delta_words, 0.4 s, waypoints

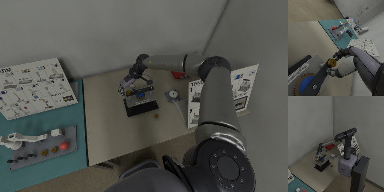R -88 575 392, 0 100 0, -93 0 -37, 37, tips 13 15 104, 20 64 105, 5 64 105, -8 34 55. Base. Head -24 57. Camera 743, 0 84 54, 100 0 0

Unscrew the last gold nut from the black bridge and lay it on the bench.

R ccw 2 close 23t500512500i500488500m500488500r499501499 B500500500 E500499
